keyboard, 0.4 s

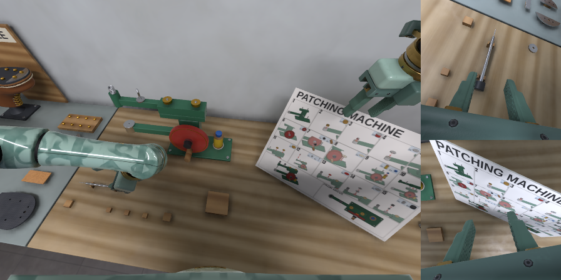R 336 278 299, -1 98 20, 100 1 0, 49. L -293 518 255, -69 71 13, 7 -12 99, 42. Base. Head 0 52. Camera 602, 0 79 61, 100 0 0

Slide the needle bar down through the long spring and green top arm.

L> a10 f24 s6 k5 e5 j2
